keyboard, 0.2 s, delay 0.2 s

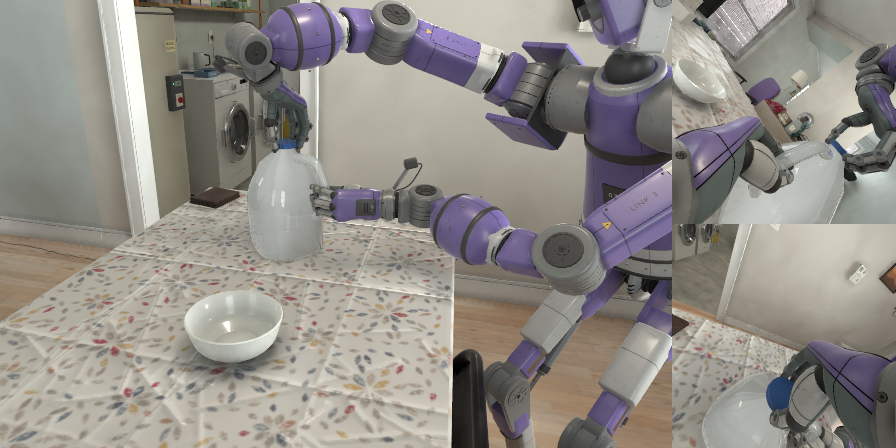R -104 237 1014, 1 100 0, 60 0 80, 41, tips 13 19 124, 21 75 125, 3 74 125, -12 67 122. L -28 323 964, -70 5 71, 71 0 70, 0, tips 15 -40 123, 22 -54 127, 4 -51 123, -13 -51 122. Camera 481, 1 38 92, 100 -3 0

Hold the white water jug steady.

R> f1 q3 x14
